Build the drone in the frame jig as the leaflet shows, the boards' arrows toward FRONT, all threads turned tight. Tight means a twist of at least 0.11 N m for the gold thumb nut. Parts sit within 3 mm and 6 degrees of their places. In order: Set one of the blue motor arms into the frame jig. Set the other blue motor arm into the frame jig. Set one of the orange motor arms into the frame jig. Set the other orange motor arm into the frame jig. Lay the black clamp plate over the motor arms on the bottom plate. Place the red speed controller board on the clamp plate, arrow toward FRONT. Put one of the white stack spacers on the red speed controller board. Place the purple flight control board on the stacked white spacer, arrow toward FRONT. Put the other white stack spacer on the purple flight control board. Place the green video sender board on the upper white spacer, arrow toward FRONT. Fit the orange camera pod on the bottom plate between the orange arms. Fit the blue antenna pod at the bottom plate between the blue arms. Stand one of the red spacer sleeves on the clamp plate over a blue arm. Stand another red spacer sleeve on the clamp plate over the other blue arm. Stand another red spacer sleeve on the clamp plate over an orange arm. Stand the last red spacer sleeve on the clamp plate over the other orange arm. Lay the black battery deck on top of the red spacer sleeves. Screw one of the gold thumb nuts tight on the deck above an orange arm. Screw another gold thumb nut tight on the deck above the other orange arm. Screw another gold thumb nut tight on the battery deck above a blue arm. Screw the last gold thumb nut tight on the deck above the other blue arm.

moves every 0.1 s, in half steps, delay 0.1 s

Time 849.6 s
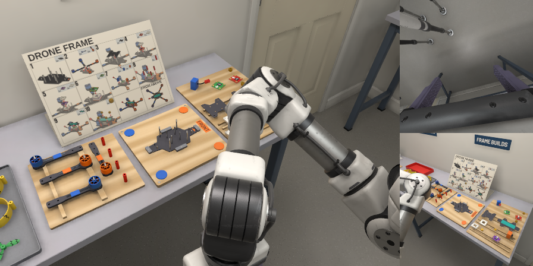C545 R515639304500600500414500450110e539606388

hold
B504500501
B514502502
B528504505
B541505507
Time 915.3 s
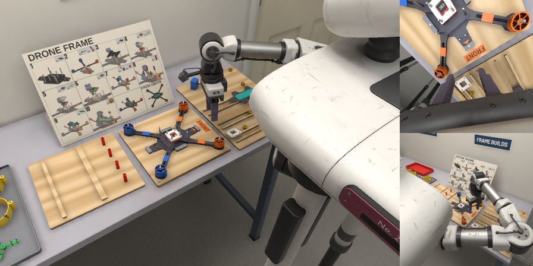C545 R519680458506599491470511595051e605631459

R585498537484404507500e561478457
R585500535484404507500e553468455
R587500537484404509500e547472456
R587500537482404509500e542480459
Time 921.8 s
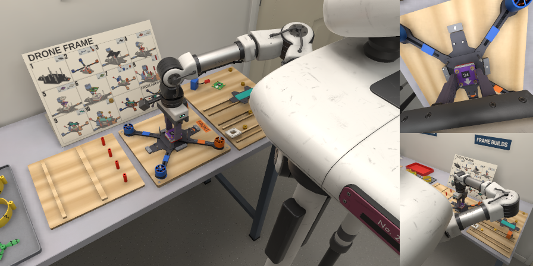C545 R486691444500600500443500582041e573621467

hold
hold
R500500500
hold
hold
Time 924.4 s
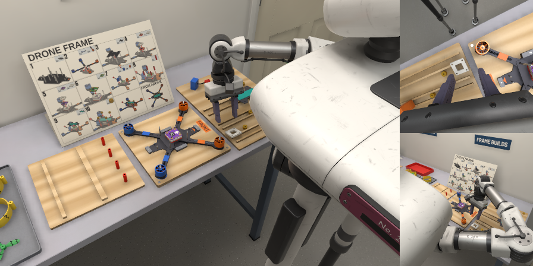C545 R531683454515596477413502452049e612628455

R518530503494482501500e507490493
R506518501
hold
hold
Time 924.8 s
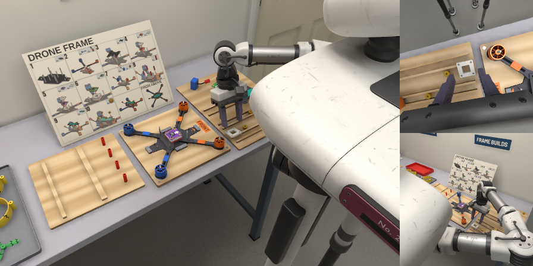C545 R533687455516596476417500445049e613627454

hold
R503522494506500501500
R508542489510500502500
R509548487507500503500
R506538491504500503483
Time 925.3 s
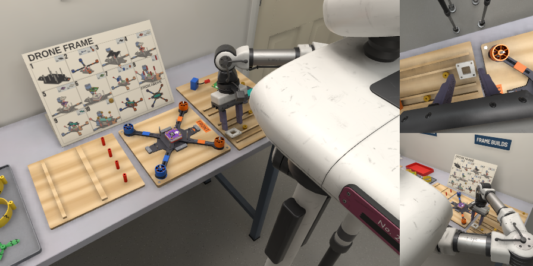C545 R534692453516597480417502445049e615630453

R503524496
hold
hold
hold
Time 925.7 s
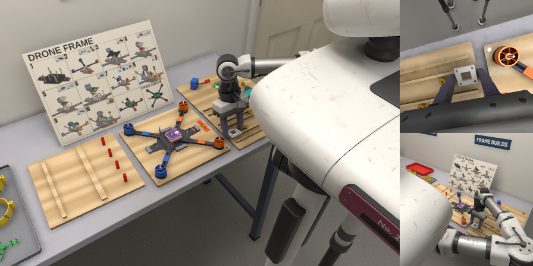C545 R535697453515597480417501445049e616631453

hold
hold
hold
R498478500
R494454499
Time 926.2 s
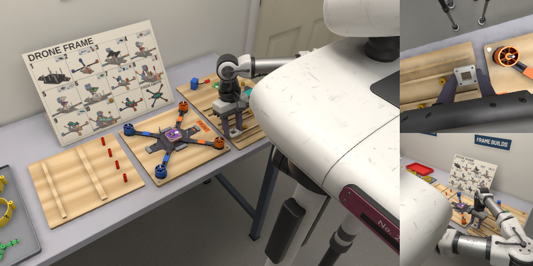C545 R535696453515597480417501445041e616631453

R478432496504500503500
R457428492505500505500
R423444485509498506500
R397468482511498508500
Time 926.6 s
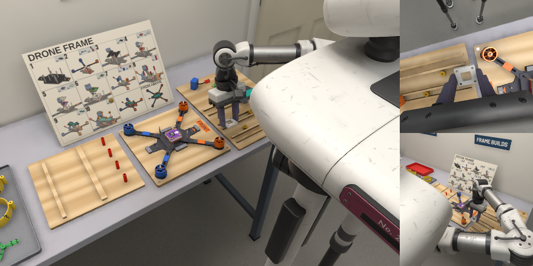C545 R526682451512598484417501444041e610624456

R380488479512498510500
R376496478514498513500e393482539
R376500476514498513500e390482532
R384504480514500513500e396484523
